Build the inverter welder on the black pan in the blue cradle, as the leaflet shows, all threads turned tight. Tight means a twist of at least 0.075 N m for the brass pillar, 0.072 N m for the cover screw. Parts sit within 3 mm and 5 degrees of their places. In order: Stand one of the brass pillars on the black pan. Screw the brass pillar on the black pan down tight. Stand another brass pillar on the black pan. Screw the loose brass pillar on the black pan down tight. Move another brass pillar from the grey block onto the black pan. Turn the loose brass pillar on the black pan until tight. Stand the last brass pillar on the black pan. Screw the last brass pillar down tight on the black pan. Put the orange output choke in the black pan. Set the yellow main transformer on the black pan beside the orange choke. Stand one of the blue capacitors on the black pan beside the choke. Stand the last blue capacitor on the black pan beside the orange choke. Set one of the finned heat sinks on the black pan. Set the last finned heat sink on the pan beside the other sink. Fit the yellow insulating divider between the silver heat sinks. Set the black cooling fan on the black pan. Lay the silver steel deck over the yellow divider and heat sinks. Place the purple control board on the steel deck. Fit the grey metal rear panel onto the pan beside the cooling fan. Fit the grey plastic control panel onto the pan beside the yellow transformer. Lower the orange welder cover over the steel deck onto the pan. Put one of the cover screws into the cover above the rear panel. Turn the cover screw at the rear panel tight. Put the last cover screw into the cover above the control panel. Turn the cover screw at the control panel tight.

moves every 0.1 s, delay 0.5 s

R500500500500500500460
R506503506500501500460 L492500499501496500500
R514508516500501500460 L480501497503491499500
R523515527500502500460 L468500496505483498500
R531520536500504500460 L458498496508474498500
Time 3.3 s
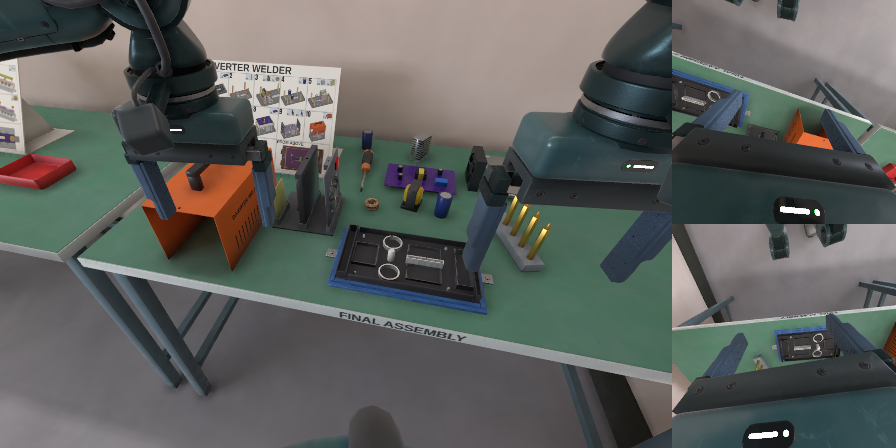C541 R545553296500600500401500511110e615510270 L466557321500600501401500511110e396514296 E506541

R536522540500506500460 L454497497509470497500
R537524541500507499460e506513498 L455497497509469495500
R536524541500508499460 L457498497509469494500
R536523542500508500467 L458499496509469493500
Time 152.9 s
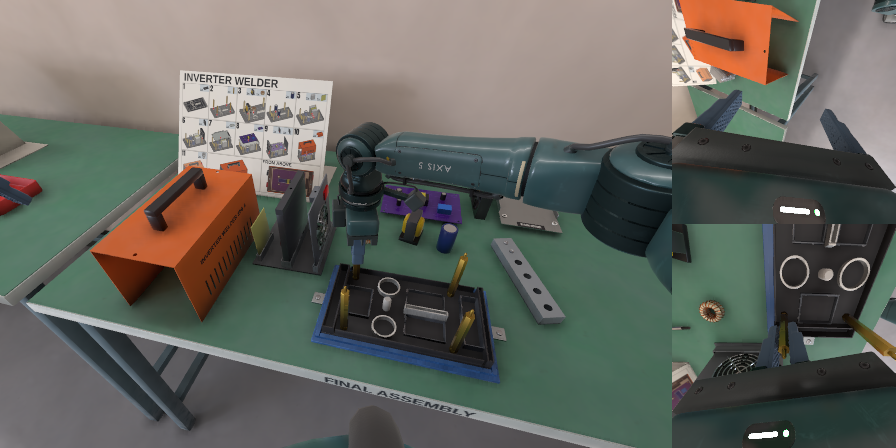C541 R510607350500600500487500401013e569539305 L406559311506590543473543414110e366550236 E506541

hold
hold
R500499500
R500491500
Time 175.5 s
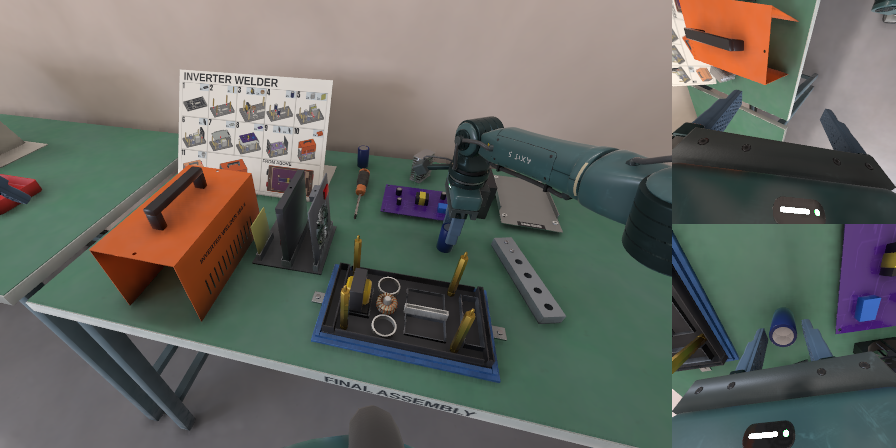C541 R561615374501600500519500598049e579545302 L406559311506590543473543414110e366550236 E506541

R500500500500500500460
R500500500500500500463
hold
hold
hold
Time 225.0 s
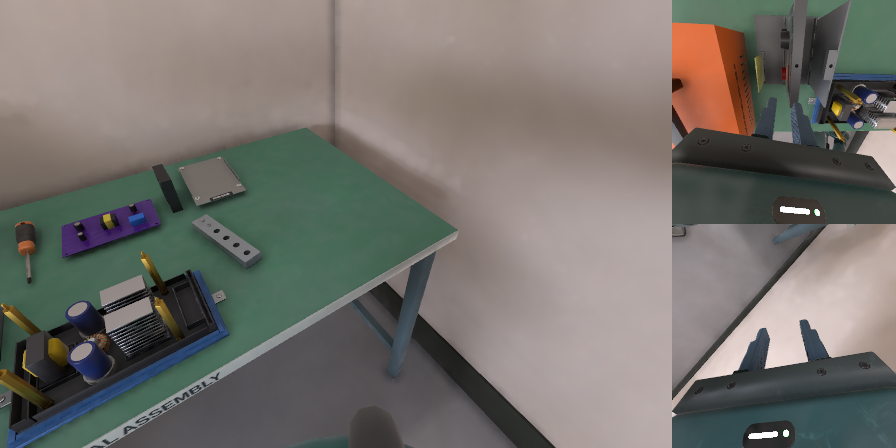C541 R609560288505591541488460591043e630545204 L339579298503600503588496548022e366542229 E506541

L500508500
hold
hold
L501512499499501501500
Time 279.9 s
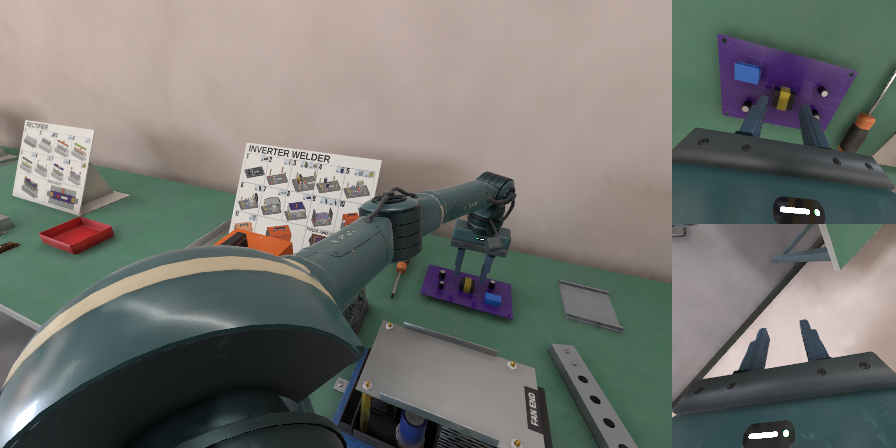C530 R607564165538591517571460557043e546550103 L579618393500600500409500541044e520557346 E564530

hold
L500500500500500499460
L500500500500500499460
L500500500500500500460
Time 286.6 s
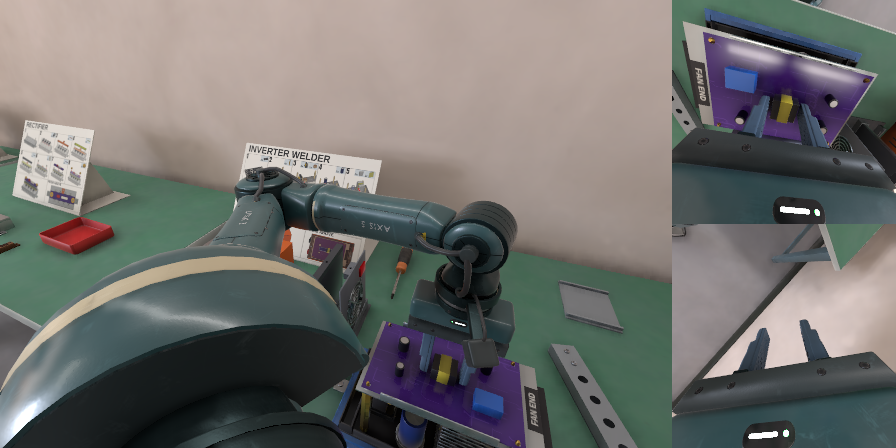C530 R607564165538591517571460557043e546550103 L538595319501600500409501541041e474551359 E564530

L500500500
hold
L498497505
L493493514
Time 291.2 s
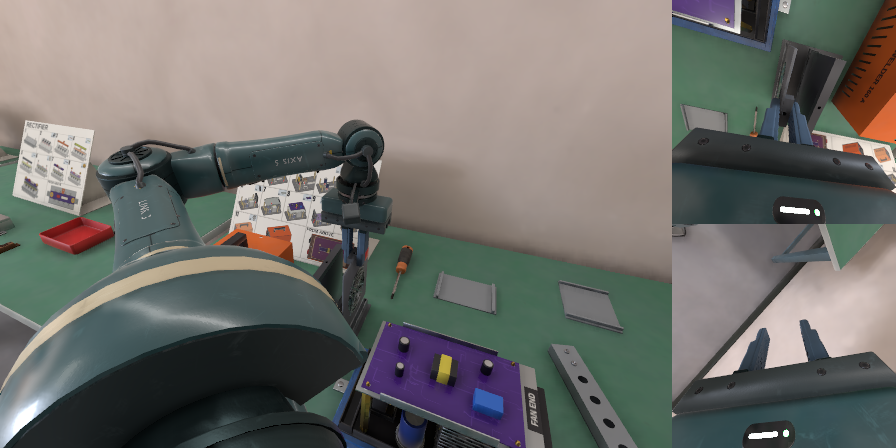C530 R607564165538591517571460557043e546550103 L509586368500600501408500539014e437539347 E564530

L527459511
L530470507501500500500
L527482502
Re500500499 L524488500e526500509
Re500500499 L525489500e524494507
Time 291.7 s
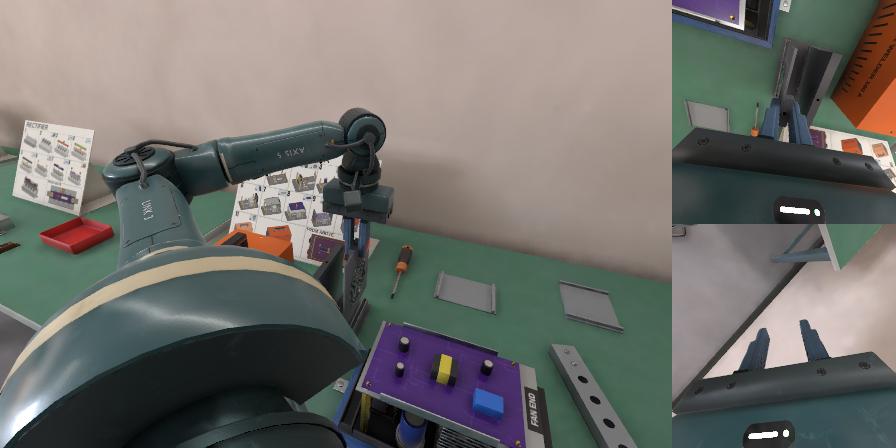C530 R607564165538591517571460557043e546550103 L511578370500600500408500539014e443541350 E564530

L532489498e530490506
L545488493e542489507
L555488487e550486505
L557491482e549481501
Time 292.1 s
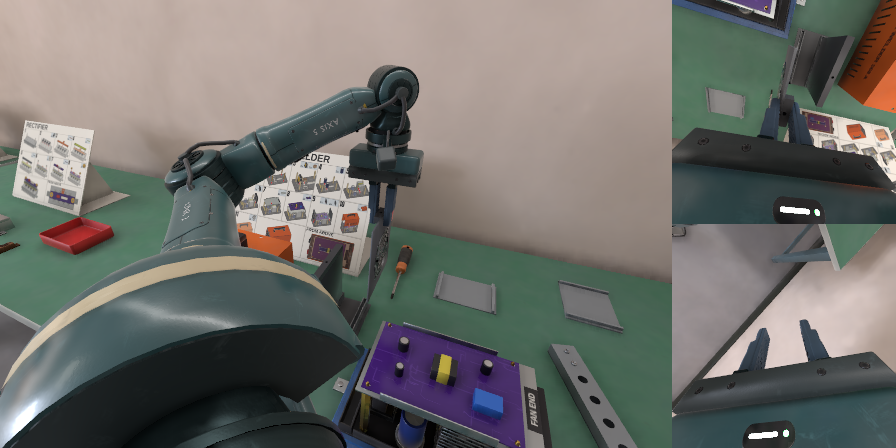C530 R607564165538591517571460557043e546550102 L523566372500600501408500539014e458543356 E564530

L555492477e543475496
L552493473e540473492
L549493468e542480490
L546493462e542485488
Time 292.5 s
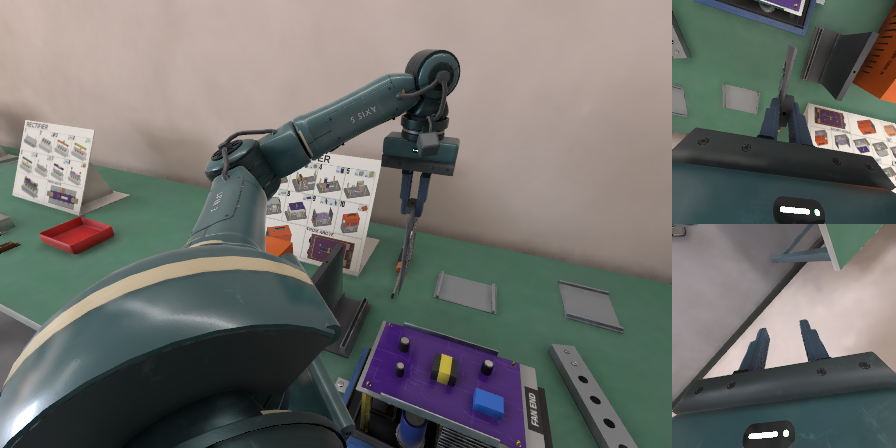C530 R607564165538591517571460557043e546550102 L537562371500600501408500539014e470539358 E564530

L541495457e536484486
L536495453500501499500e534483484
L529496448
L521498444
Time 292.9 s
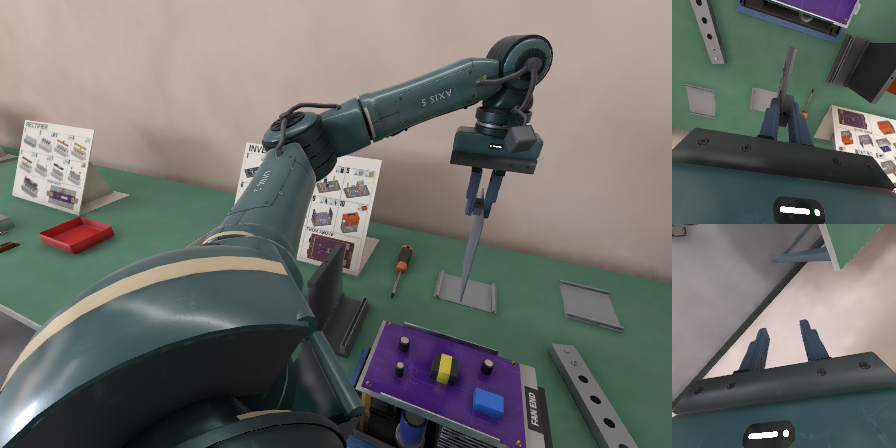C530 R607564165538591517571460557043e546549103 L563557359500600501408499539014e495527356 E564530

L511503443
L501508443
L492518448
L483530457e501506502
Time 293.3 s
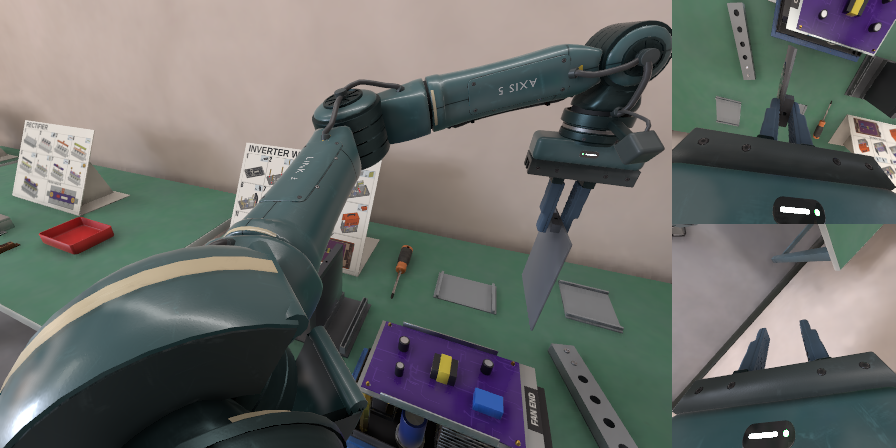C530 R607564165538591517571460557043e546550103 L580555340500600501408500540014e510521349 E564530

L478541469499501501500e495512507
L477548484e490518511
L480545495
L486534501
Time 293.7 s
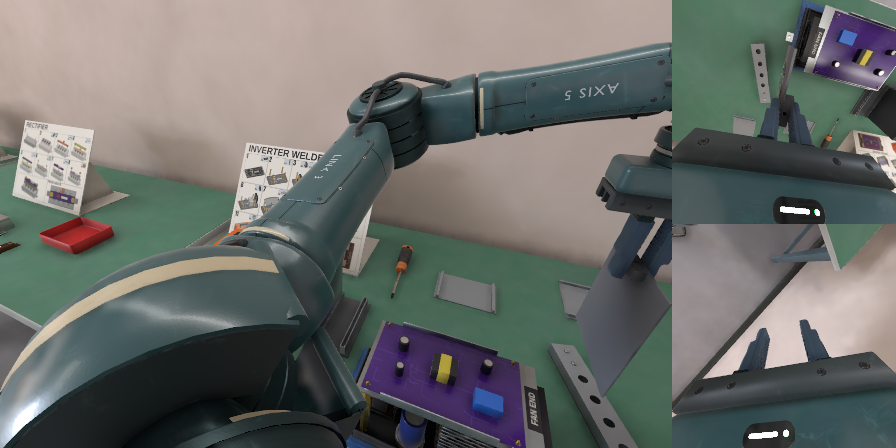C530 R607564165538591517571460557043e546550103 L584558315501600501408500540014e517521345 E564530

L492520502
L497508501
hold
hold
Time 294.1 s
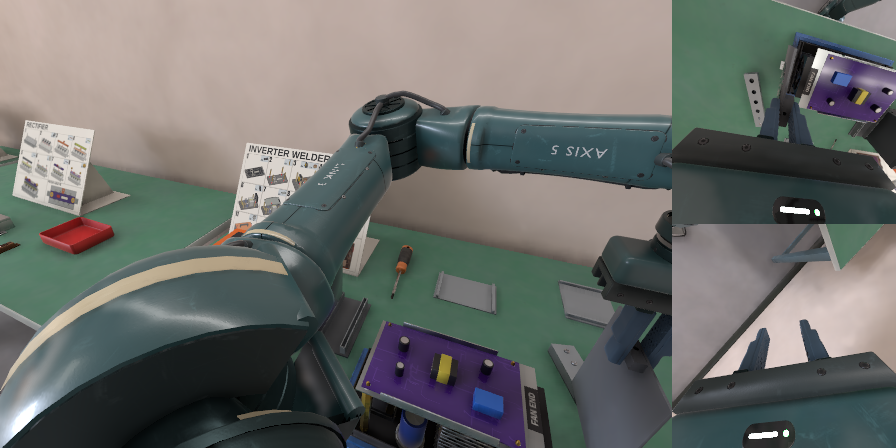C530 R607564165538591517571460557043e546550103 L575577303500600501409500541014e514528349 E564530

hold
hold
L500499501
hold
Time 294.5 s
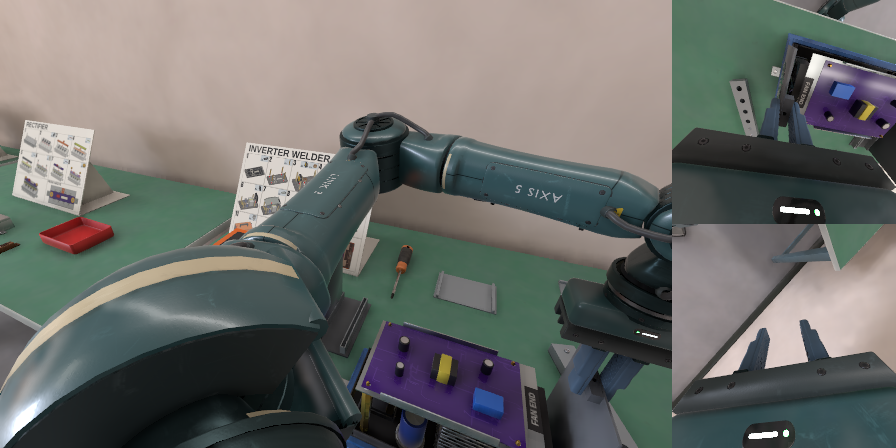C530 R607564165538591517571460557043e546550103 L572584304500600501409500541014e513530350 E564530

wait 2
E492502
E469507
E437515
E405523
E382529
E375531
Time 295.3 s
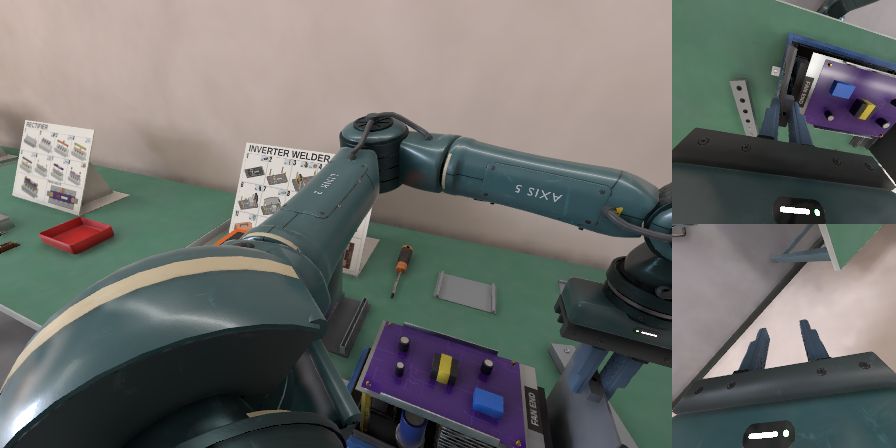C530 R607564165538591517571460558043e546550103 L572584304500600501409500541014e513530350 E564530

E384529
E410522
E445514
hold
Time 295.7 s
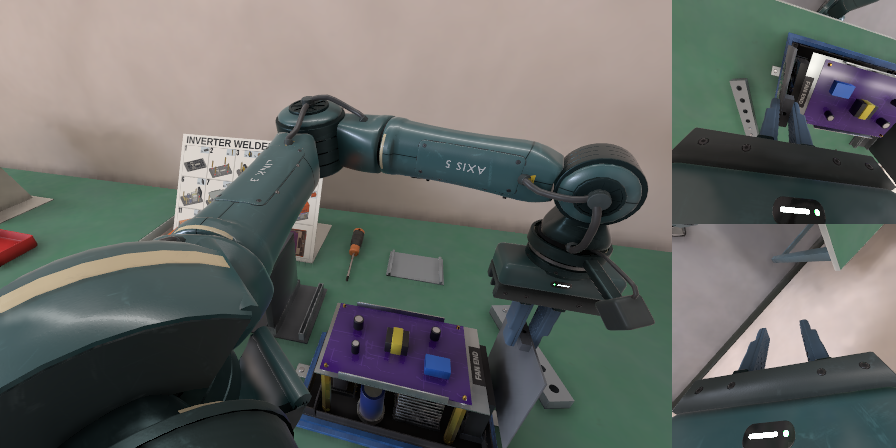C534 R620562198531591527552460575043e579548121 L548583322500600501401500514014e478529350 E548533

hold
hold
hold
hold
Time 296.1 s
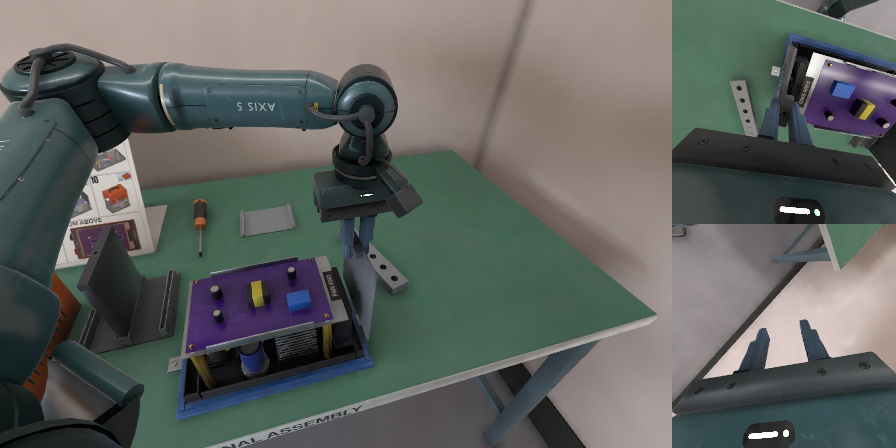C540 R620560257515591538512460591043e619546171 L499580335499600500406500467014e425526327 E521540

hold
L496501495502500500500
L492503491504500501500
L493505493504500501500
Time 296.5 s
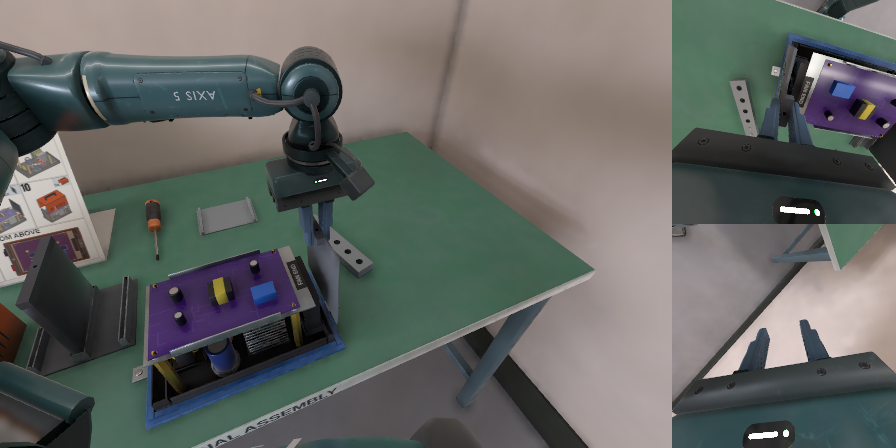C541 R618560264513591539507460591043e622545178 L493580335499600500408500462014e419526323 E518541

L497507496
L499506497501500500500
L500504498
L501502497
L502501496
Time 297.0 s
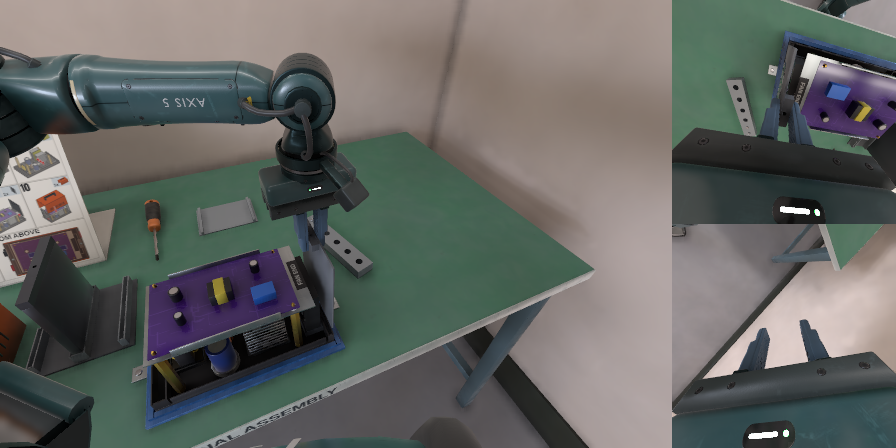C541 R618559265513591539507460591043e622545178 L491581332499600505408501461014e417526322 E517541

L502502497499500500500
L501505499
L499508502496500499500
L498508504495500498500
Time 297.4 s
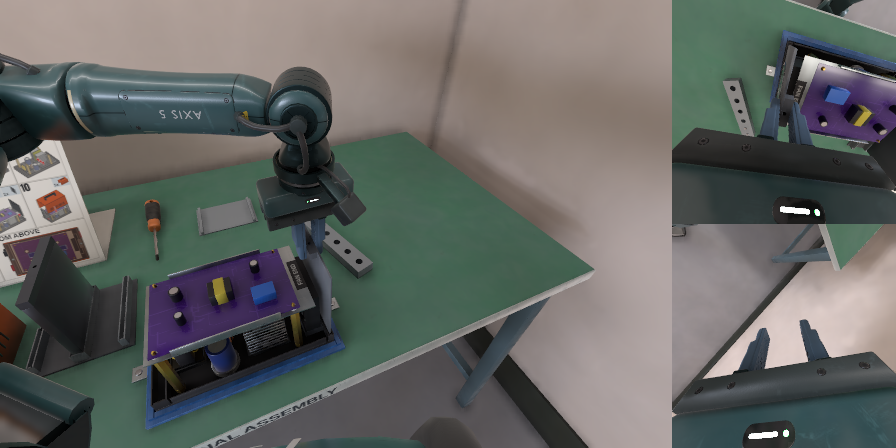C541 R618560264513591539507460591043e622545178 L491584331499600506408501461014e417527322 E517541

L498507504496500498500
L498505504
L499503502499500499500
L499502501
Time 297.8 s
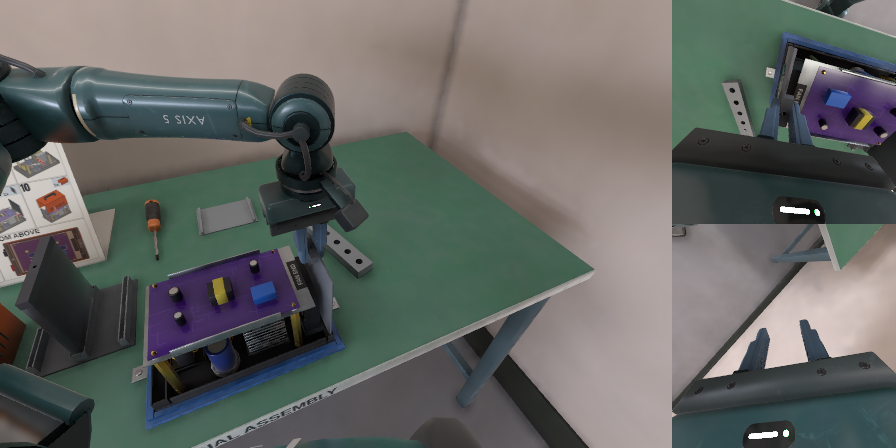C541 R618560264513591539507460591043e622545178 L491586331499600504408500461014e417528323 E517541

hold
hold
L500502500500500501520
hold
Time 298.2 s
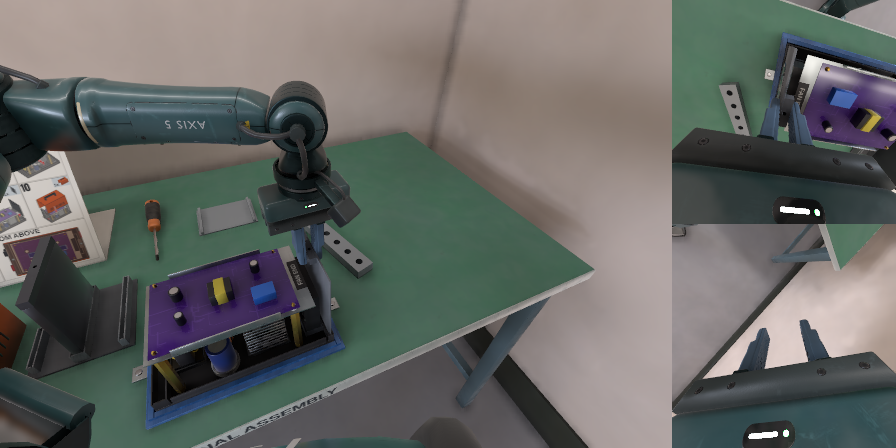C541 R618560265513591539507460591043e622545178 L490588333501600500408501461014e415530322 E517541

hold
hold
hold
hold
L500495501
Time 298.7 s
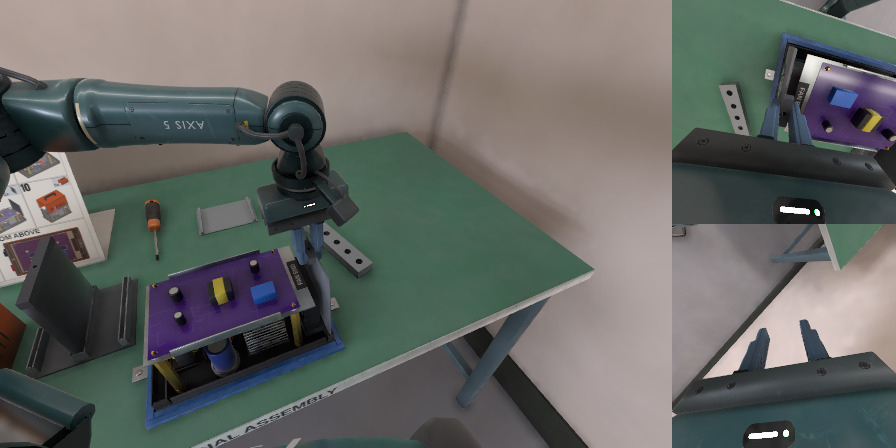C541 R618560264513591539507460591043e622545178 L490588333501600499408500461019e415530322 E517541

L500486501
L500480500
L500480500e500488498
L500485500
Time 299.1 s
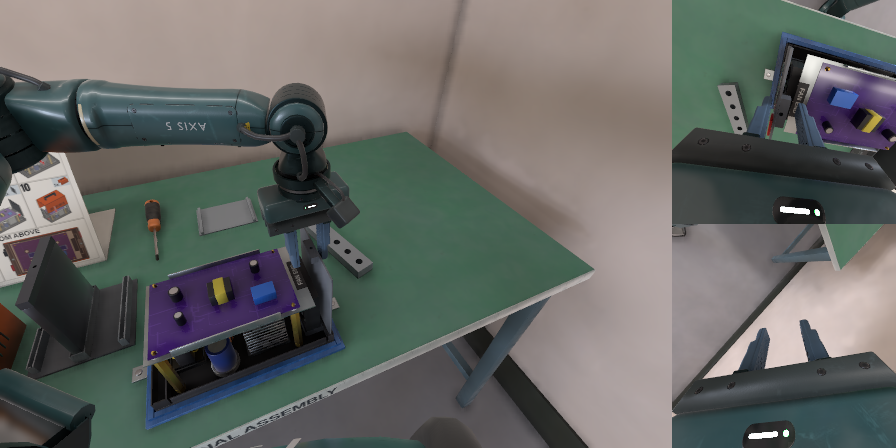C541 R618560264513591539507460591043e622545178 L490588333500600500408500461034e416530322 E517541

L500493500
L500498500
hold
hold
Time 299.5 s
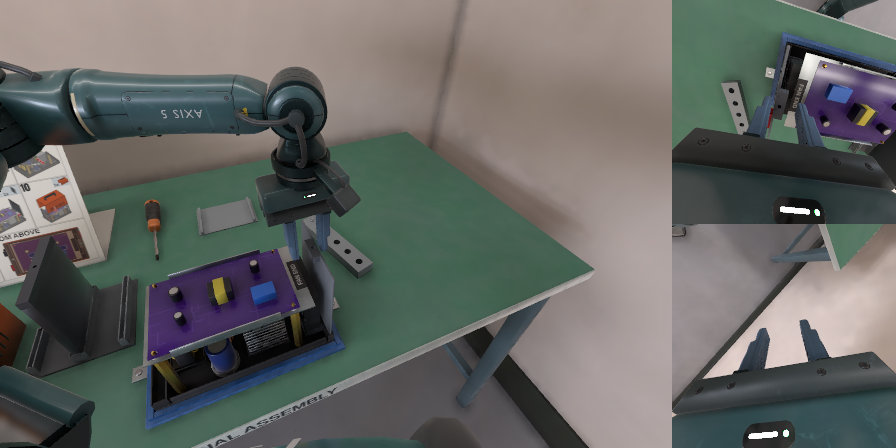C541 R618560264513591539507460591043e622545178 L490582333500600500408500461034e415527322 E517541

L497496502500502500495
L494493504500504500500
L495495503
hold
hold
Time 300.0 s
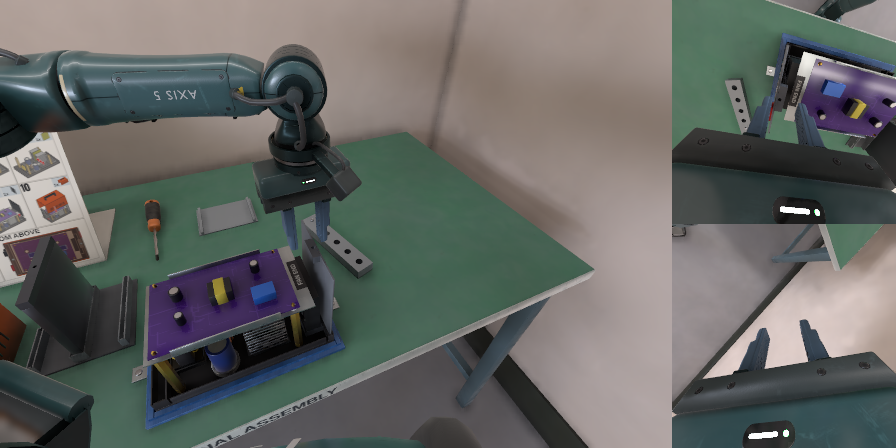C541 R618560264513591539507460591043e622545178 L490579333500600500408500461034e416526322 E517541

hold
hold
hold
hold
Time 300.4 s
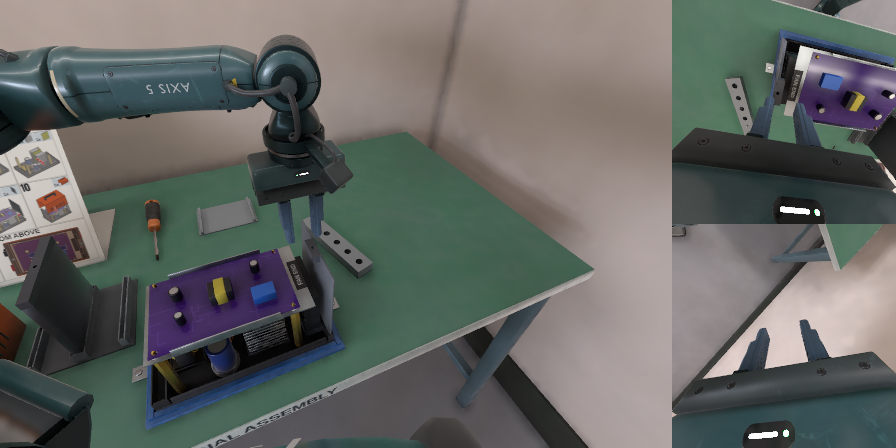C541 R618560264513591539507460591043e622545178 L488577334500600500406500465029e414525321 E517541

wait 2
B500501501
B499505505
B498511512
B497516518
B497521523
B496526527
B495530531
B494532534
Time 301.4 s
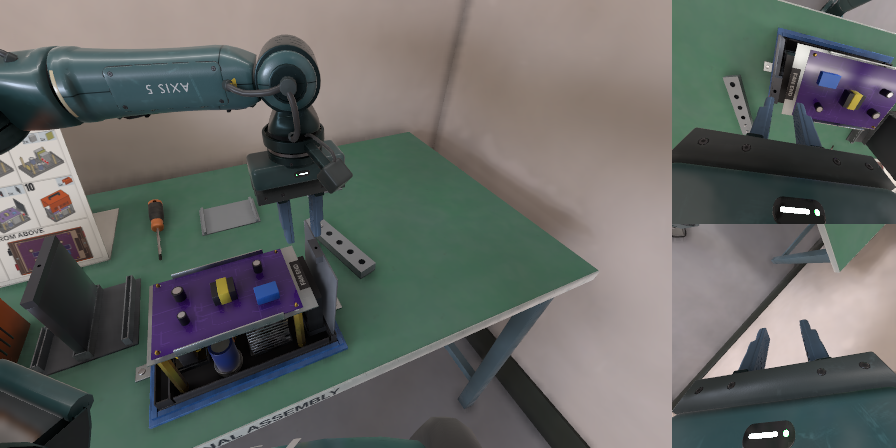C541 R618560265513591539507460591043e622545178 L488577334500600500406500465029e414525321 E517541

B494534536
B494535538
B494535538
B494534537
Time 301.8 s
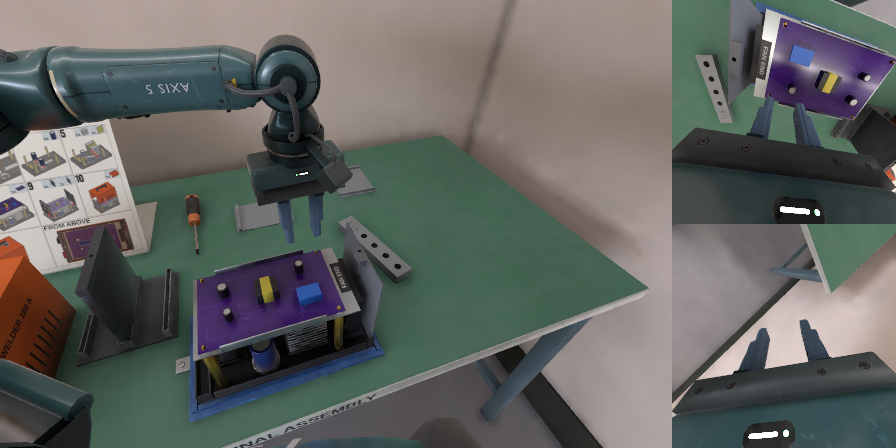C541 R618560265513591539507460591043e622545178 L488577334500600500406500465029e414525321 E517541

B494533535
B494530532
B495527529
B496523525
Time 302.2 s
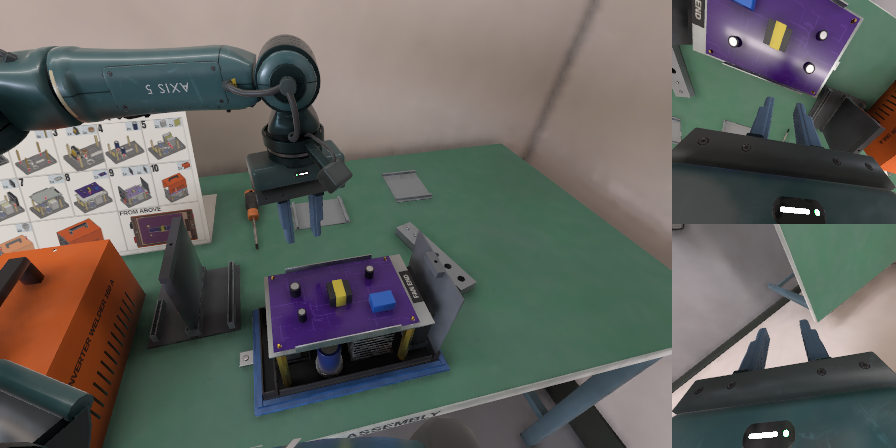C541 R618560264513591539507460591043e623545178 L488577334500600500406500465029e414525321 E517541

B498518519
B498513514
B499507508
L501500500
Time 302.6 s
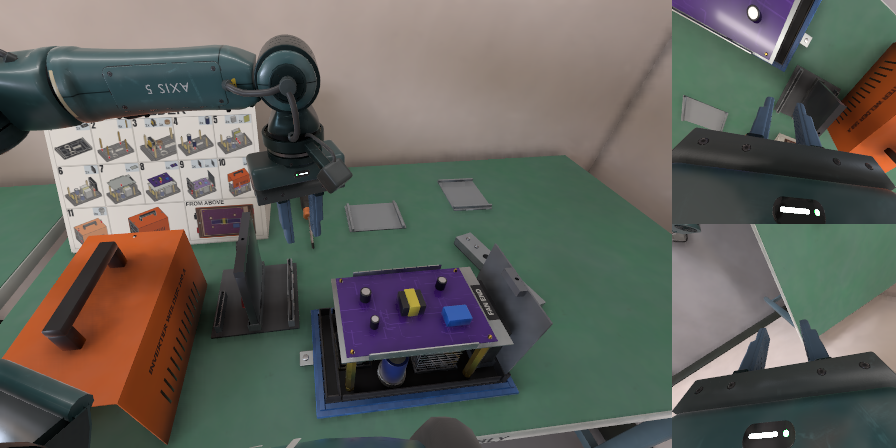C541 R618559264513591539507460591043e623545178 L489577334501600500406500465029e414525321 E518541

hold
hold
hold
hold
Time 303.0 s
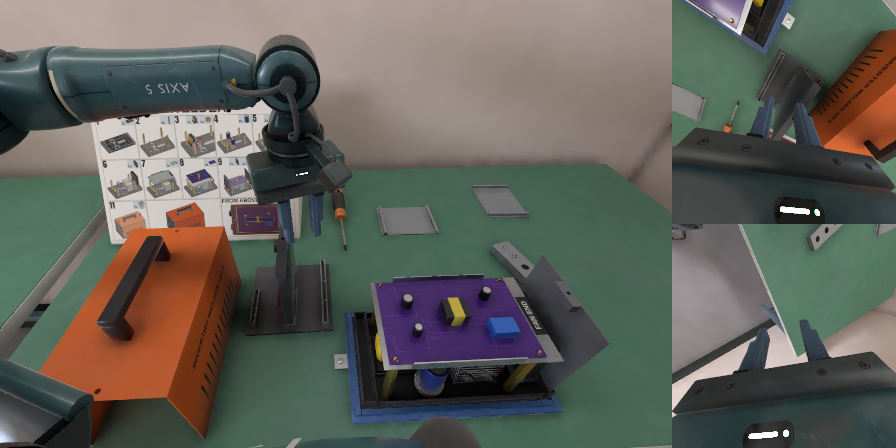C541 R618559264513591539507460591043e623545178 L489577334501600500406500465029e414525321 E518541

hold
L494496504500505500500
L488493508500511500500
L483496511501516500500
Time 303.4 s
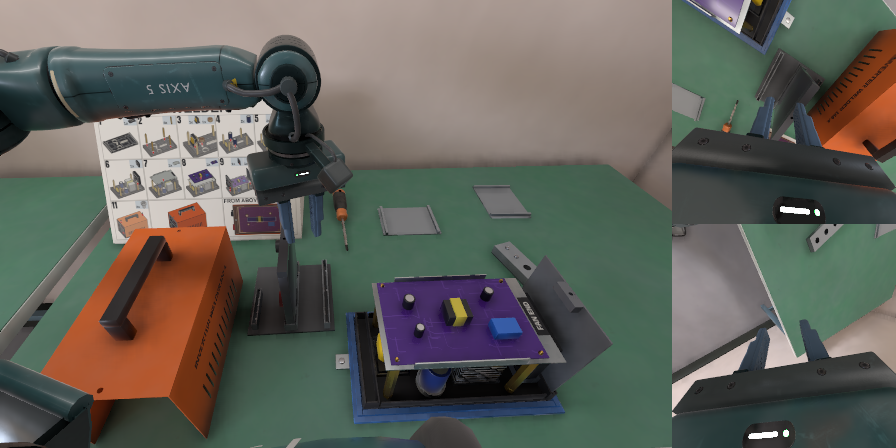C541 R618560264513591539507460591043e622545178 L489577334500600500406500465029e414525321 E517541

L482503513501519500500
L486509511501515500500
L492511508500509500500
L497507504500504501500
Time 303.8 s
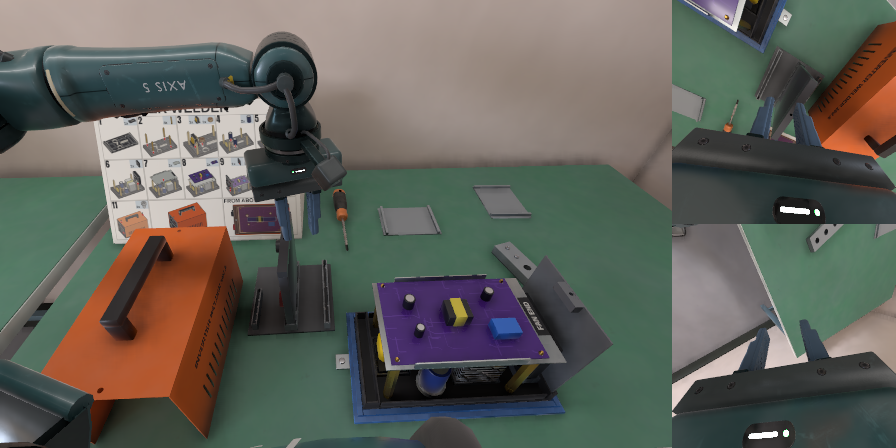C541 R618560264513591539507460591043e622545178 L486576336500600500404500472029e412525320 E517541

hold
L500500500
hold
L500501500
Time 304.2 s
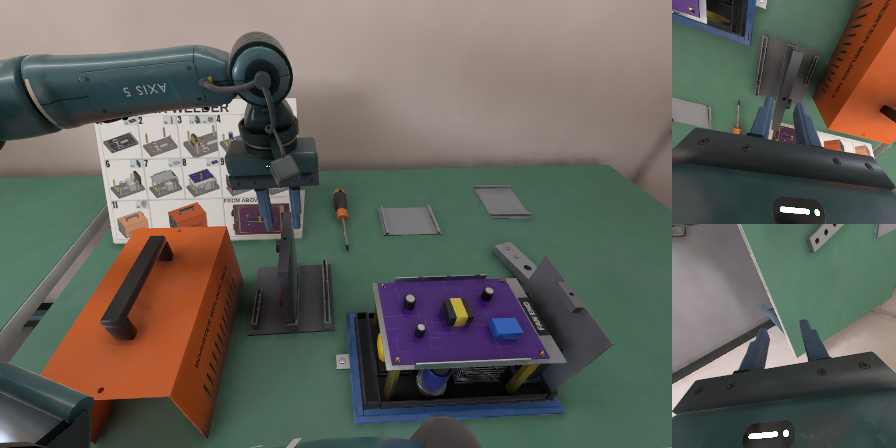C541 R618560264513591539507460591043e622545178 L480579340500600501400500494029e408528318 E517541

L501508500500500499500
L501515499
L500520499
L500521499
L500518500
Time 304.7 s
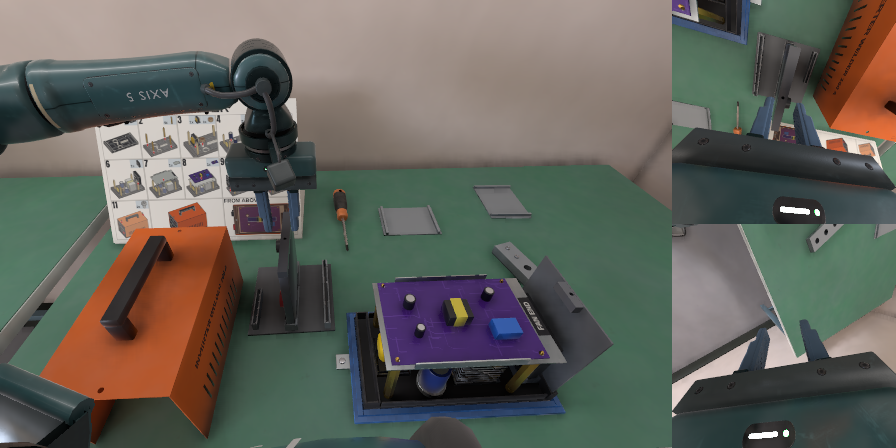C541 R618560264513591539507460591043e622545178 L480579341500600501400500494029e408528319 E517541

L500513500
L500507500
hold
hold
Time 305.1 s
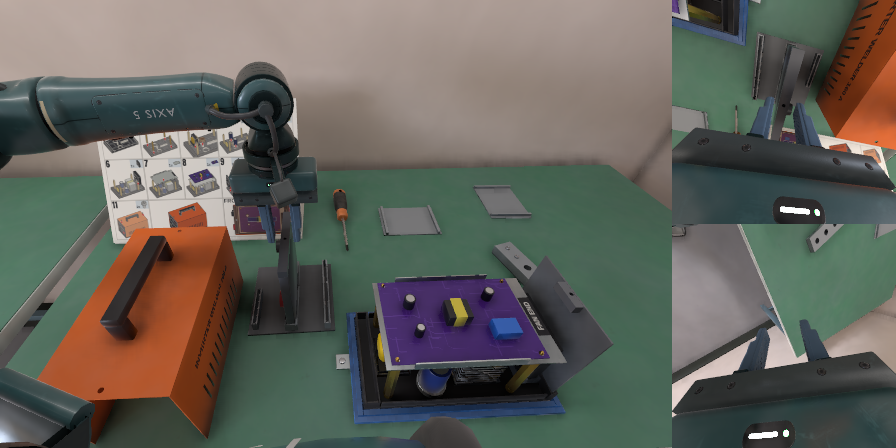C541 R618560264513591539507460591043e622545178 L480587341500600501400500495029e408532319 E517541

L500500500500500500472
hold
hold
hold
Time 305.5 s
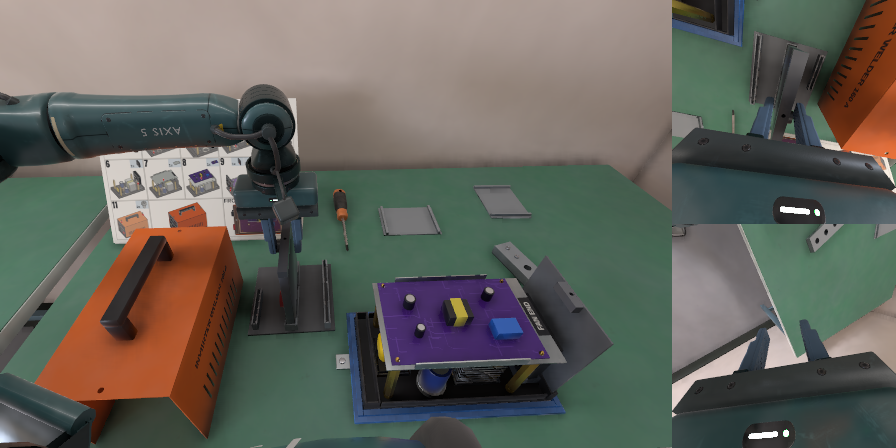C541 R618560264513591539507460591043e622545178 L480591341500600501400500495029e408533319 E517541

hold
hold
hold
hold
L500490500
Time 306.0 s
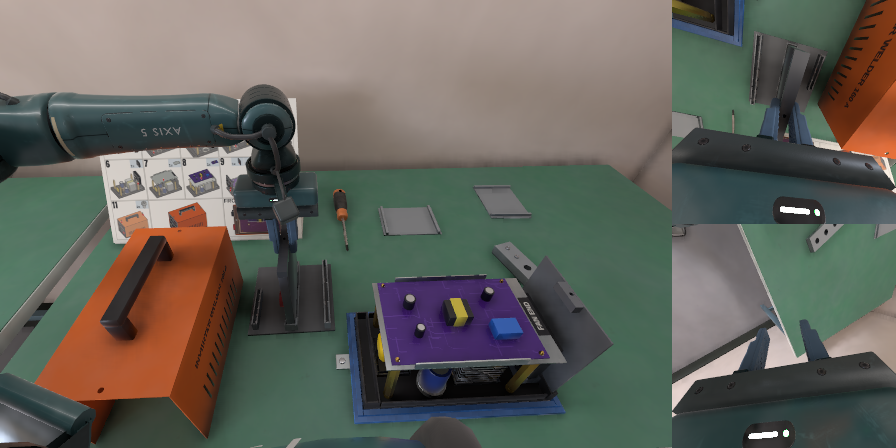C541 R618560264513591539507460591043e622545178 L480591341500600501400500495014e408533319 E517541

L500481500e501489499
L500477501
L500480500
L501488500
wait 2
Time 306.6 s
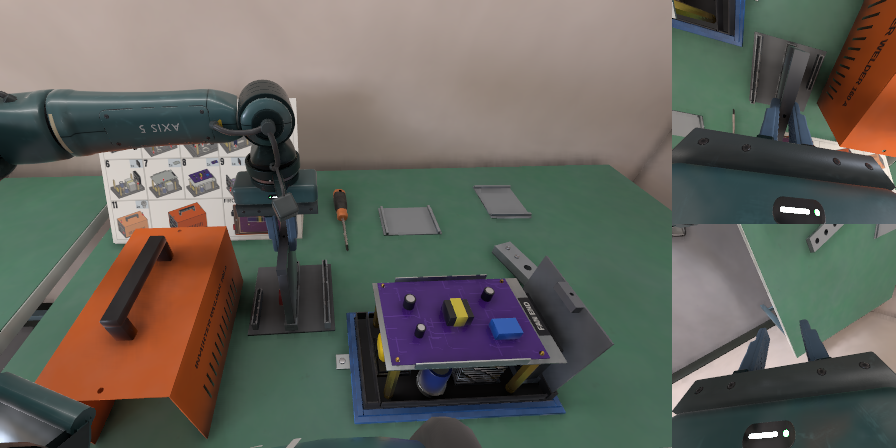C541 R618560264513591539507460591043e622545178 L480588341500600501400500495014e408533319 E517541

hold
L505493492
L512487482
L521483472
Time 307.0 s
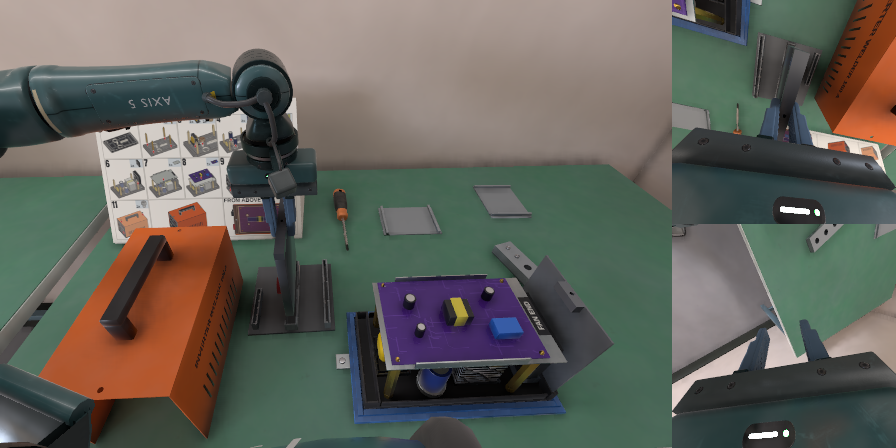C541 R618559264513591539507460591043e622545178 L480582341500600501400500494014e408529318 E517541

L527484465
L531490461
L533499460499501500500e531490511
L533507463e535493511
L531512467e536497510
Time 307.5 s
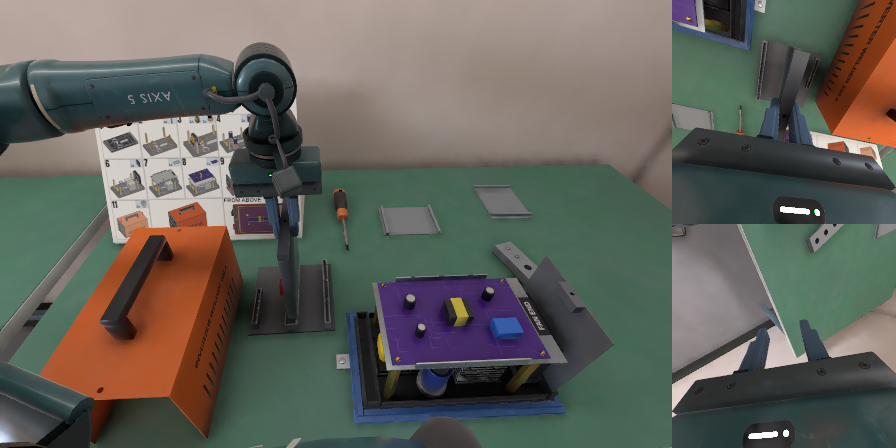C541 R618559264513591539507460591043e623545178 L484578335500600501400500494014e411527320 E517541

L525513477500501500500
L518510487
L509505494
hold
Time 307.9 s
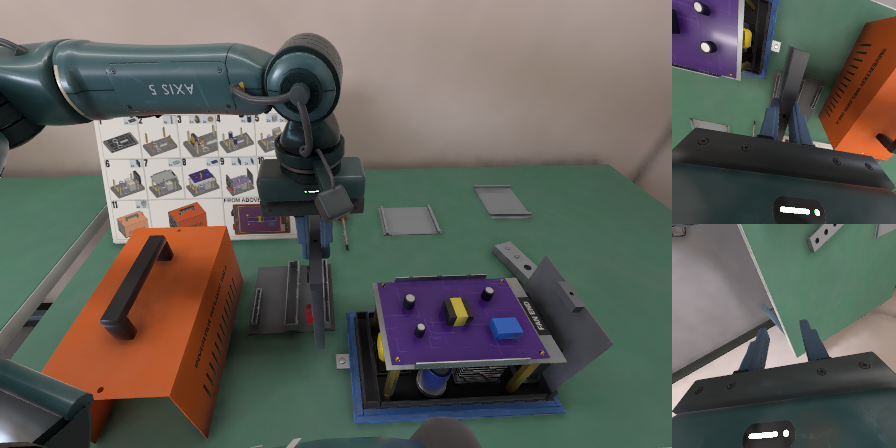C541 R618560264513591539507460591043e622545178 L498576318500600501400500495014e425523324 E517541

L500499500
hold
L501499500
L505500499502500501500
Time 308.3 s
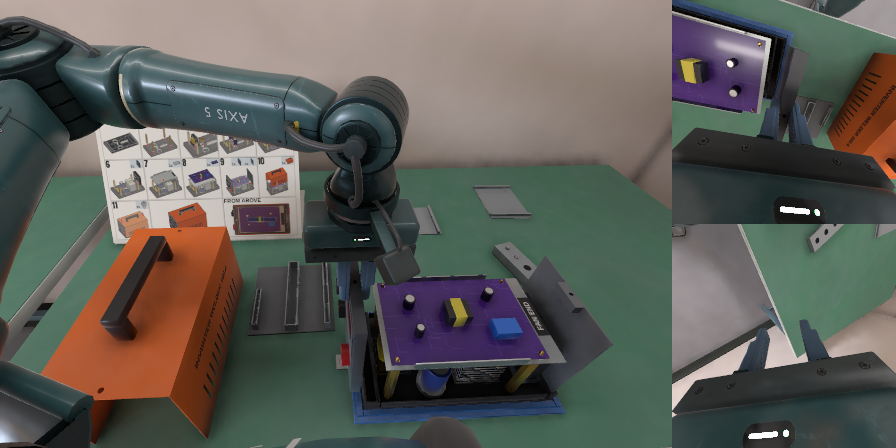C541 R618560264513591539507460591043e622545178 L507581310500600501400500496014e434523327 E517541

L509501498503500501500
L511502498504500500500
L510502498504500500500
L505504499
L502505500
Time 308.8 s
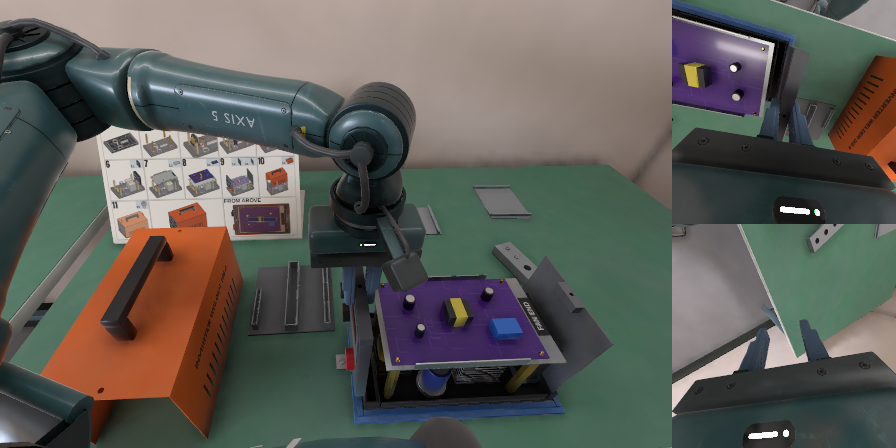C541 R618560264513591539507460591043e622545178 L508581309500600501400500496014e436523327 E517541

L500505499
L500503498
L500501496
L500501495
